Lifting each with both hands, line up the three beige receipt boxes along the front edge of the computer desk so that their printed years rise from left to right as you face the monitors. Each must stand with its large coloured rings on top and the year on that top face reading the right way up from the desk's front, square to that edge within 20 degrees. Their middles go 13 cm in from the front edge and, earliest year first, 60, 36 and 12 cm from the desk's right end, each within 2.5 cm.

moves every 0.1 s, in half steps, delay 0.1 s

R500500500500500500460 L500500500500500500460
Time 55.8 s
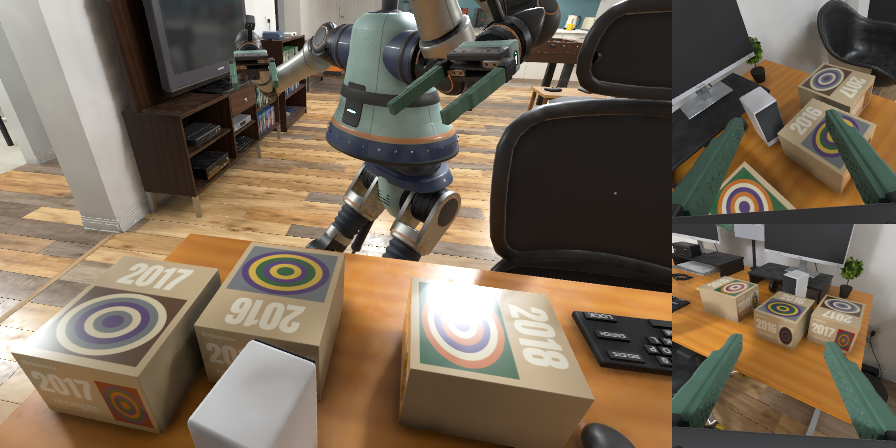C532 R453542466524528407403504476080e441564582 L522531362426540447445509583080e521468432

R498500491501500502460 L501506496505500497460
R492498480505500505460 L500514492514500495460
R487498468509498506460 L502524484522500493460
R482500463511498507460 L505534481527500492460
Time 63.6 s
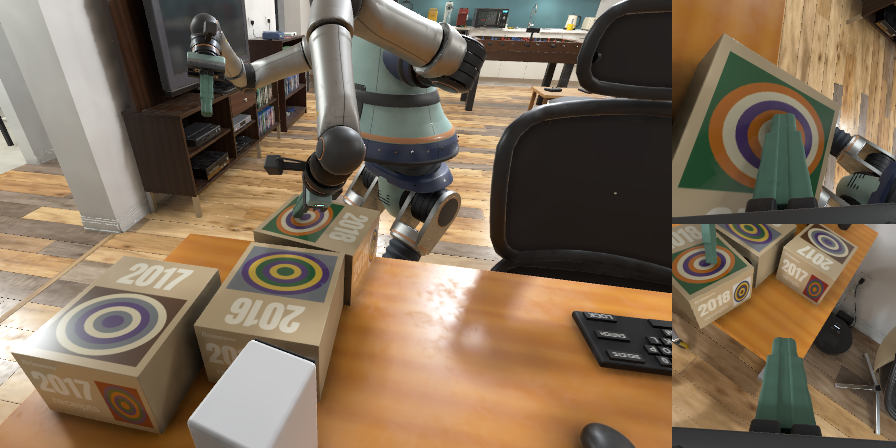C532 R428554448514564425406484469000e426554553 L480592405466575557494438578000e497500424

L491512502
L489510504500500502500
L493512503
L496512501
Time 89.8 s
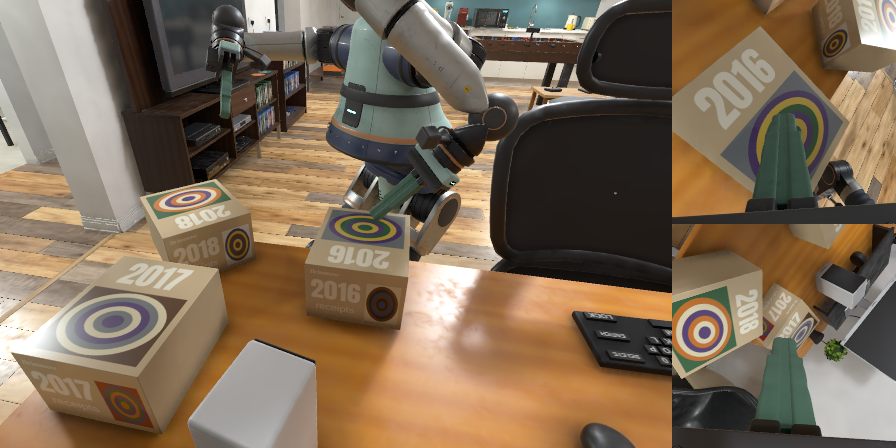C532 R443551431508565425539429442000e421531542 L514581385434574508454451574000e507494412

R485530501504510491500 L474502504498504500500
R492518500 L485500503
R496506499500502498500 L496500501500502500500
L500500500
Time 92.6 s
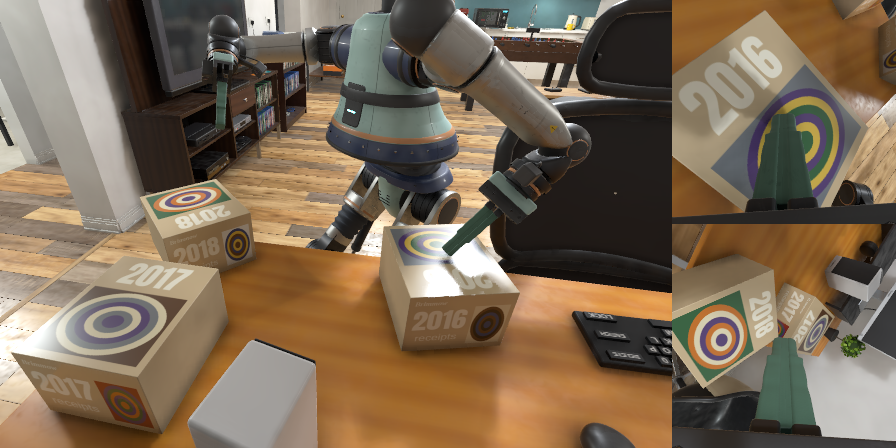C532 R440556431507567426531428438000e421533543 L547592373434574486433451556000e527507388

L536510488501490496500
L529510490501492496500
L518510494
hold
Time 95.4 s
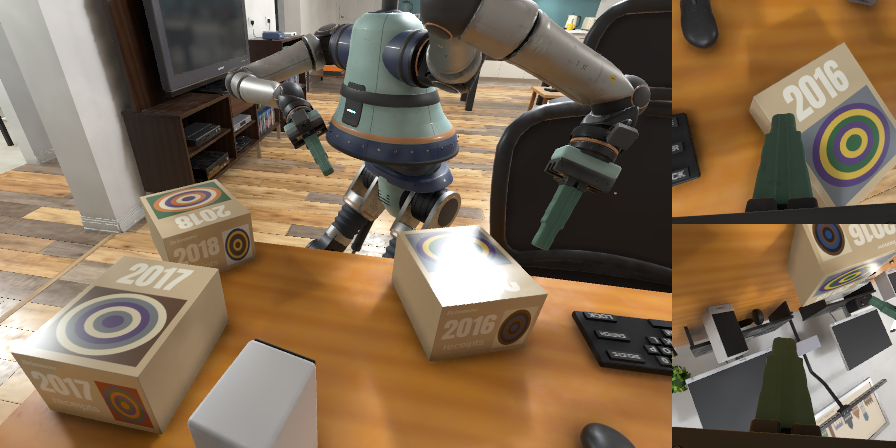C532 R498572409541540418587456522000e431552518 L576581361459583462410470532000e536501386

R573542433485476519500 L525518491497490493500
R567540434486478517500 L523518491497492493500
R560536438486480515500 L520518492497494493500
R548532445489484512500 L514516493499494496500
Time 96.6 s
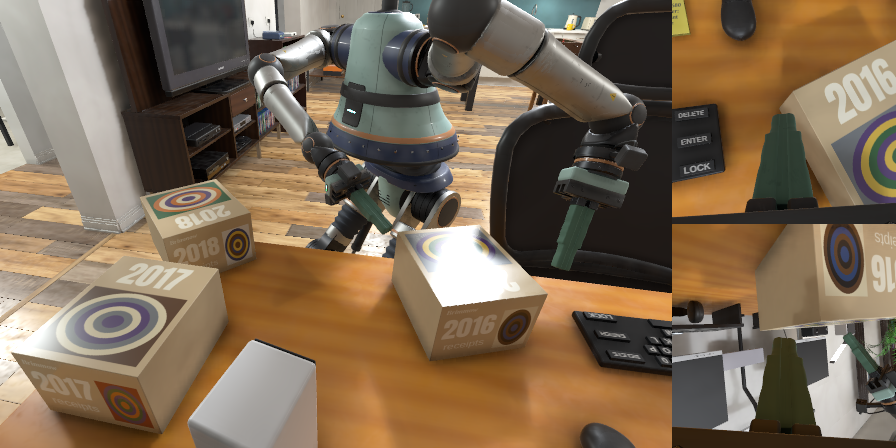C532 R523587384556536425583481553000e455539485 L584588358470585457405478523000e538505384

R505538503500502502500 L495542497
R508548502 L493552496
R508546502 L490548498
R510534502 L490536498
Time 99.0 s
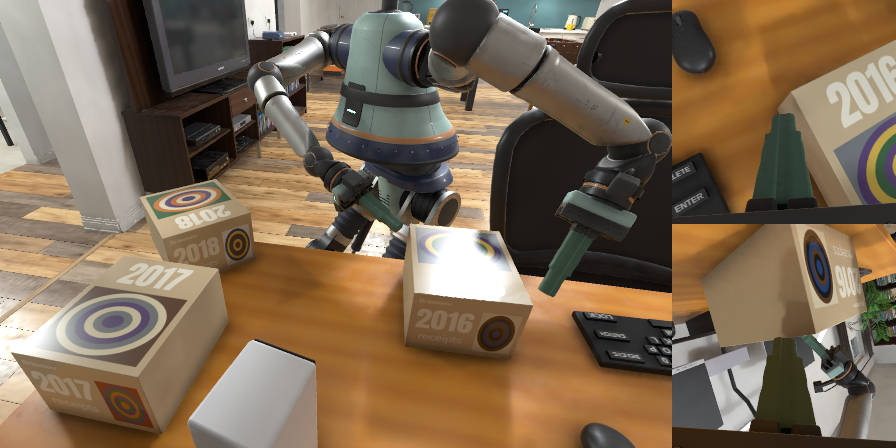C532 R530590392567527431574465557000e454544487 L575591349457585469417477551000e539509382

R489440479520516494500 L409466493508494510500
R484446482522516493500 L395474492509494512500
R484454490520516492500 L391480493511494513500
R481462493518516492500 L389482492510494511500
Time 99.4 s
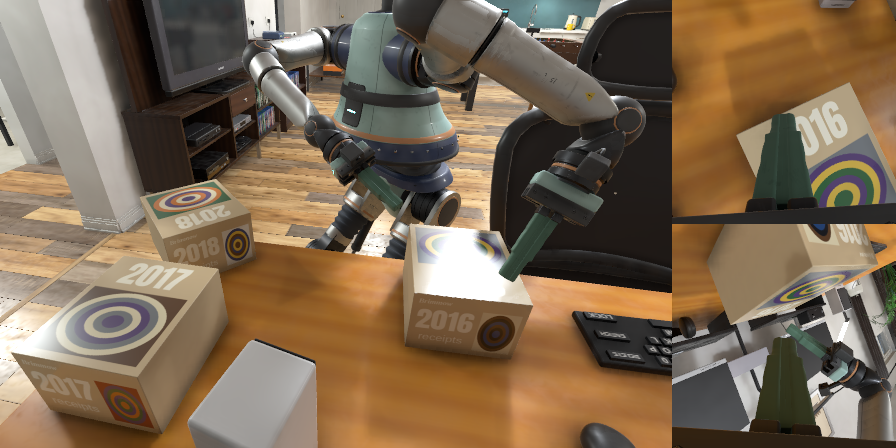C532 R527577388560535428578454543000e452533486 L555584347452583472417468546000e527503389

R478468499518514492500 L388484494508496510500
R477468503518514494500 L388486494508496510500
R476474507518514494500 L389488492510494511500
R475478509516514493500e489468512 L389488492508494510500
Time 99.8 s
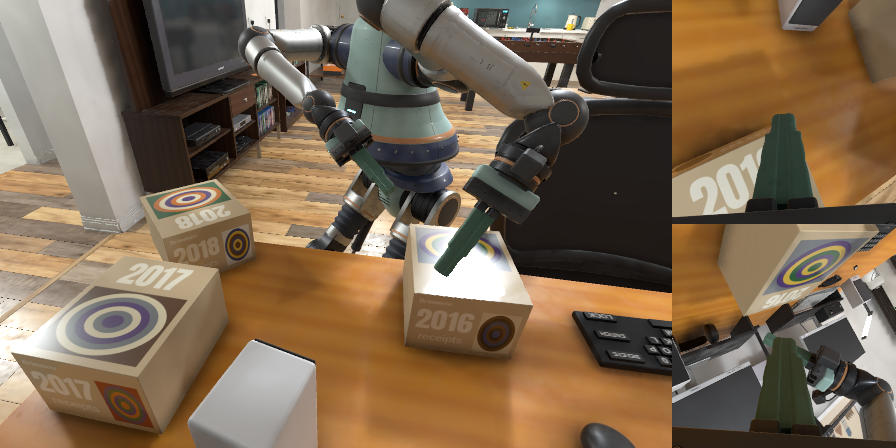C532 R523570389554542427579445527000e450525488 L531581346447582476418459540000e515500399

R474480513516512493500e489468512 L388490494508496510500
R474484514516512493500e486474515 L390492495508496510500
R473488518516512493500 L390494495508496510500
R473490520516512493500 L390494495508496510500
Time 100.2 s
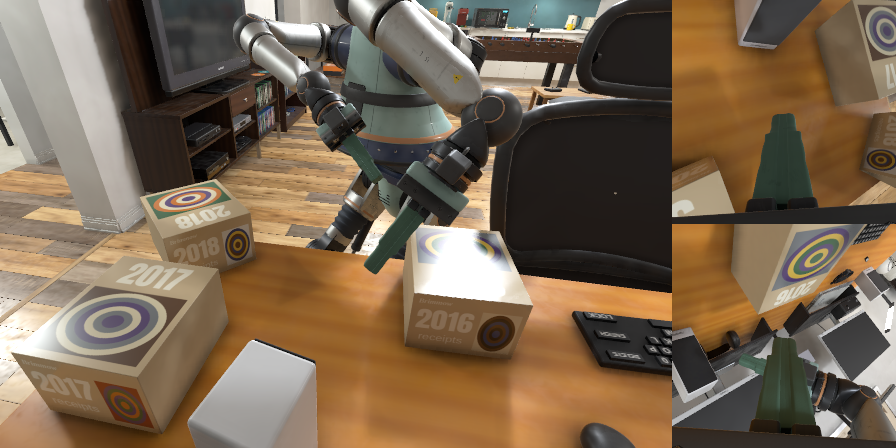C532 R517566392549548428578439512000e447519491 L507579344442579479420451534000e507499408

R474492525516512493500 L388494496506494510500
R471494528518514494500 L390496497506494508500
R470498530518512494500 L390498497508496508500
R470502530515512495500 L390500495508496510500e489510512
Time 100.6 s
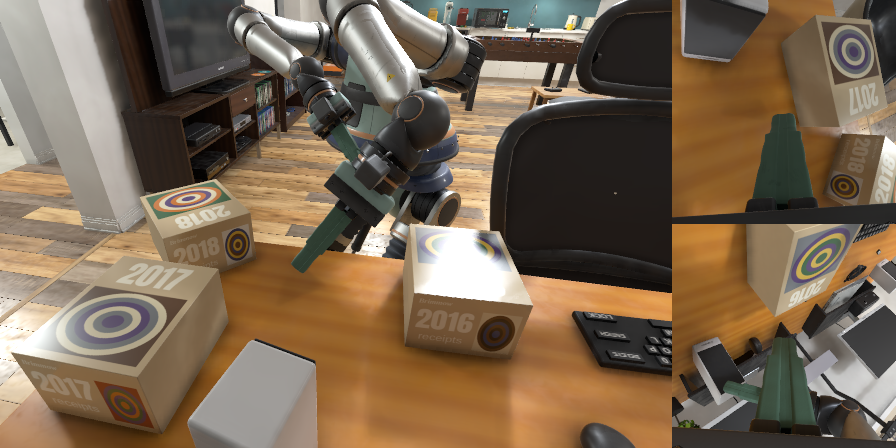C532 R511564397545555430576435497000e443515495 L483578343438577481422444528000e501500415

R468504533515512495500 L388500496508494510500
R467506537518512494500 L390500497508494510500
R466510541518514492500 L390504497508496510500
R465514543518514494500 L390504497508496510500
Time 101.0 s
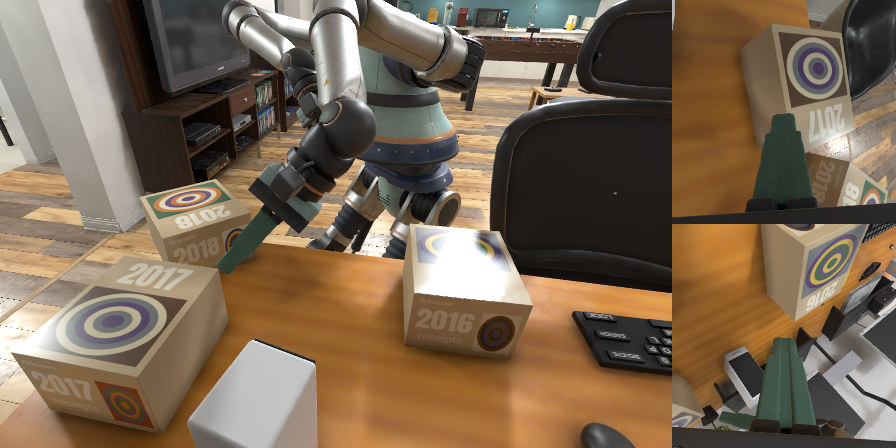C532 R504565405541562433572433482000e439512501 L459578342434573484425437522000e499504417

R464518547518512494500 L394506498508494510500
R466520548516512493500 L402506498506494510500
R472522543515512495500 L417508497506494510500
R477520538513510497500 L431506496506496508500
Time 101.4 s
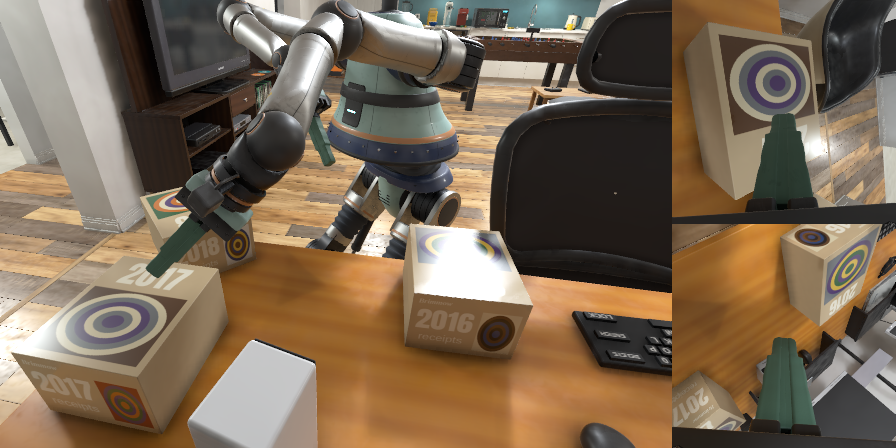C532 R496569415537568437566433467000e434510508 L436580342430570486429431515000e497512415

R480516532511508496500 L445506497504496507500e499540487
R481514526509506496500 L457506498503498505500
R491508514 L475504500
hold
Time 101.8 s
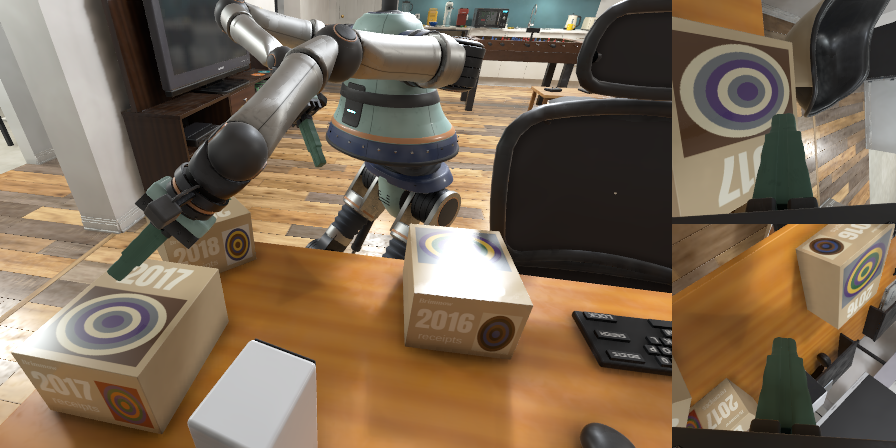C532 R492573421536572440562434458000e431510513 L425581342427567487431428511000e498520412

hold
hold
R500500500 L500504500
L500524498
L503548497498498500500
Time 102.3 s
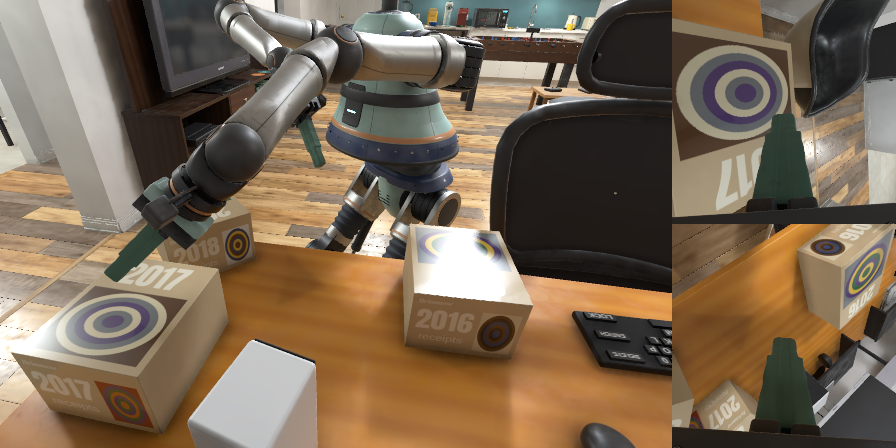C532 R492573421536572441563434458000e431510514 L425581341427567487432428511000e498521411

L503554497
L500544500
L500534500
L500528500
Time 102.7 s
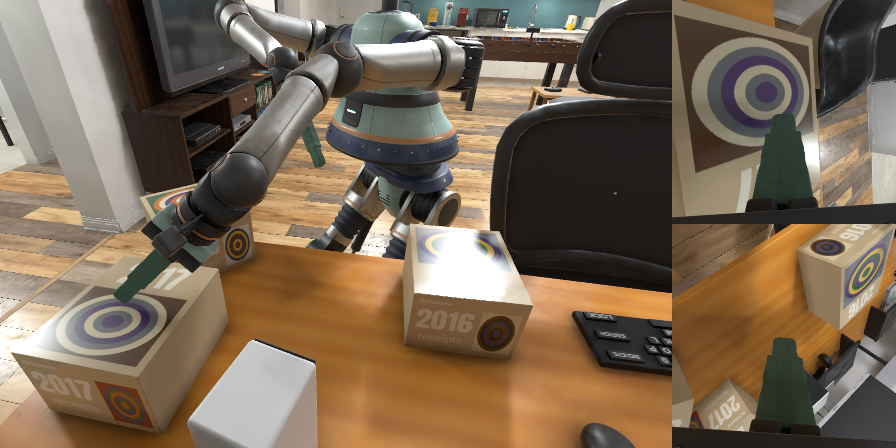C532 R492573421536572441563434458000e431510514 L425591341427567486431428511000e498527410

L500526500
L502522500
L513522507501502496500
L527520517501504496500
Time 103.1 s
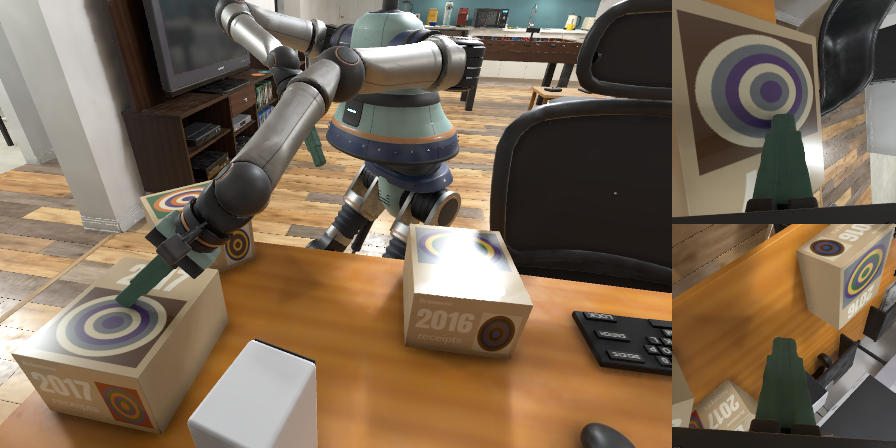C532 R492572421535572440563434458000e431510514 L425592341426566485432427512000e498528410

L545520529503504497500
L549520534503506497500
L560520541501508494500
L568522545501508494500
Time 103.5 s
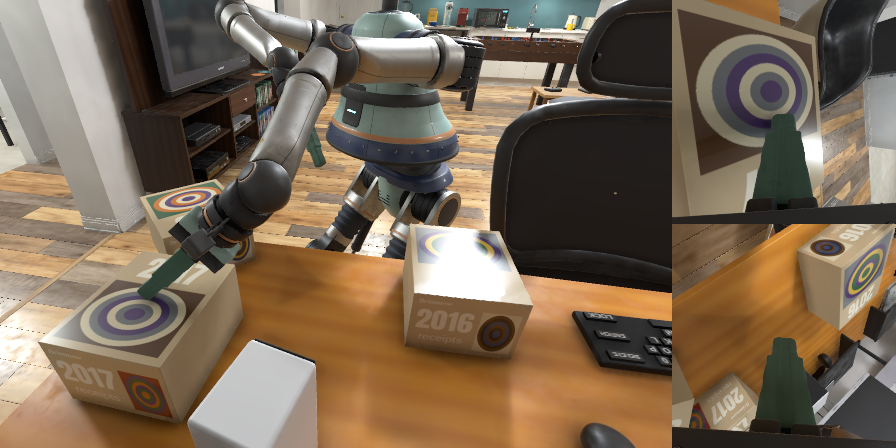C532 R492573421536572440563434458000e431510514 L432592346425565488434426514000e496522414

L571522549501508494500
L569520549501508494500
L571520549501510494500
L573520550501510494500
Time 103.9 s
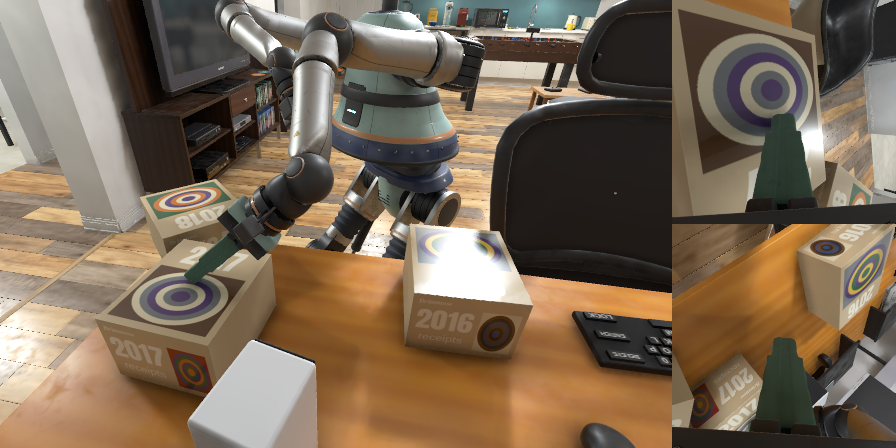C532 R492573421536572441563434458000e431510514 L446592355425565491434427518000e494516421

L574520550501510494500
L576520553501510494500
L576522553504512491500
L572520552504510493500
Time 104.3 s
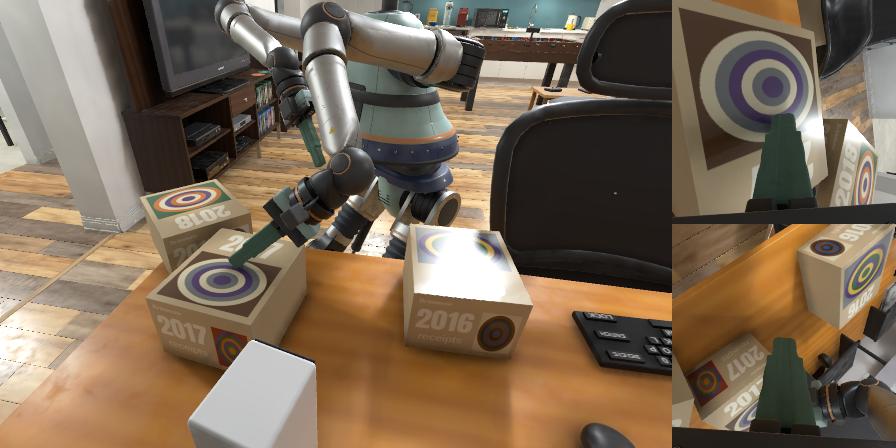C532 R492572421536572440563434458000e431510514 L460592365424565496436427523000e493512424

R499502498 L570520551504510493500
L570518551501510494500
L572518552501510494500
L576518553501510494500
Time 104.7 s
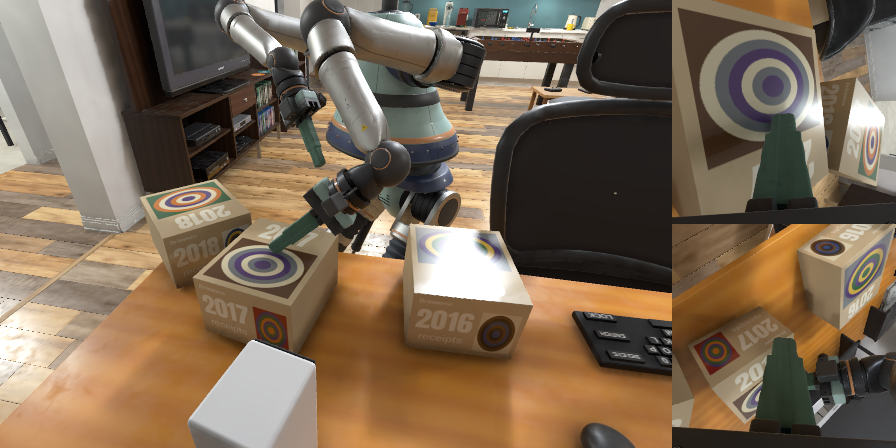C532 R492573421536572440563434458000e431510514 L474592375425566502437427527000e493511426

L569518547501508494500
L563520546504508493500
L549518536503508495500
L541516528501506494500
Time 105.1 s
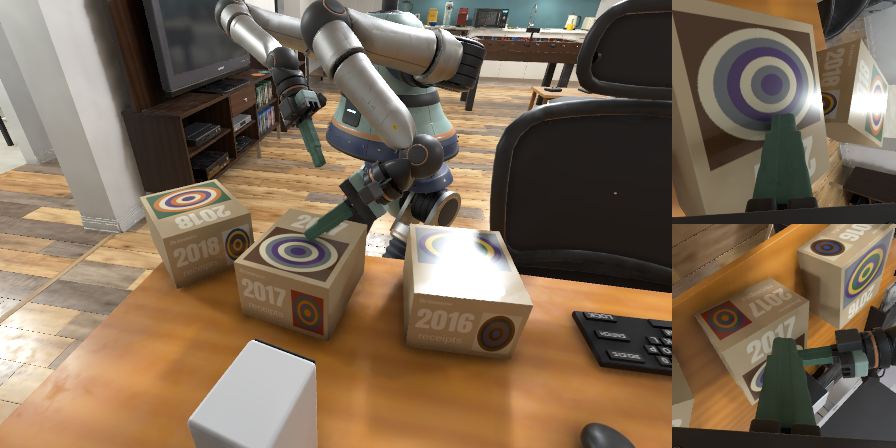C532 R492573421536572440563434458000e431510514 L488592385425566506438428531000e493512424

L535516525501504494500
L528514521
L518514512501502496500
hold
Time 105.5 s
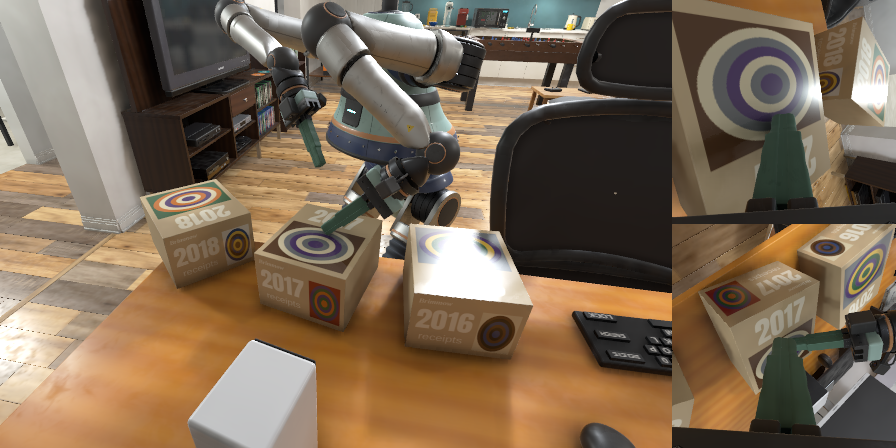C532 R492573421536572440563434458000e431510514 L494592390426566509439428533000e493513423

hold
L501490502500500498500e503476503
R499502498 L502466500500500500500e515446499
R490504491504498499500 L510440494497498497500e526418504
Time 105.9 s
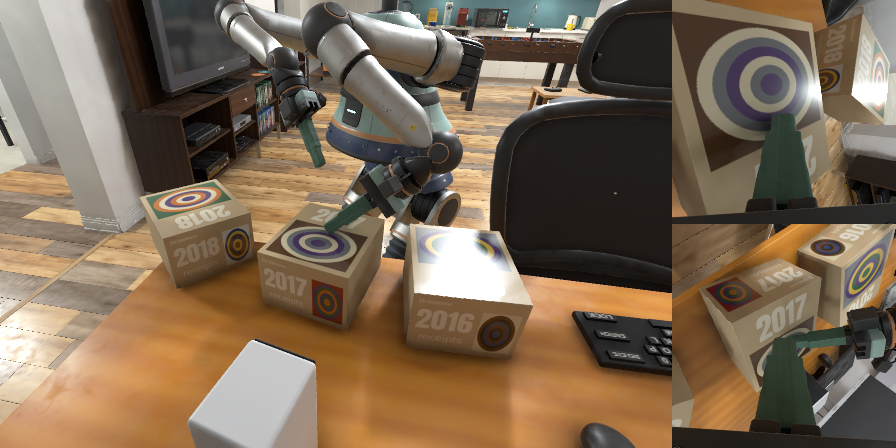C532 R492573421536572441563434458000e431510514 L495591390426567509439428533000e494512422

R478510480506498499500 L524436487496494491500e532408512
R456522459511496498500 L545452476495490485500e531426507
R441534443515494497500 L563474468494486480500e520462503
R436542440515492497500 L566498464493486478500e508490494
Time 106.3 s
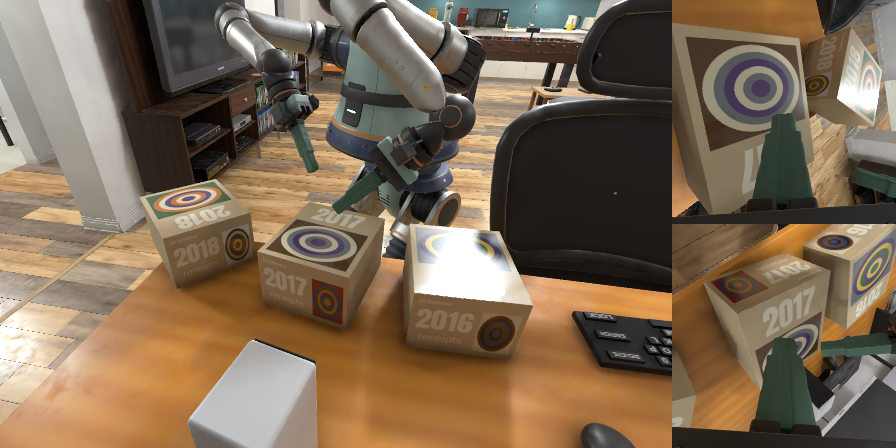C532 R487575416537575445563436456000e431515511 L500579388429571504434432532000e500495423

R439544443513492499500 L564516466493488478500
R448542451511494498500 L554530470494488482500
R458538459510496500500 L545536476495490485500
R466532469508498500500 L535538482495492486500
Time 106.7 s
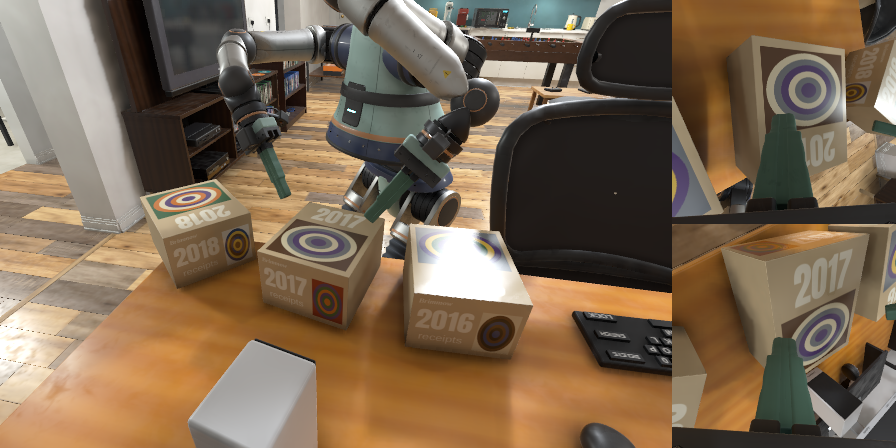C532 R475583404543579455564439453000e436529501 L514582380441580494422445529000e501495420

R472524477506498499500 L526534486496494489500
R484514488 L514520493497496493500
hold
hold
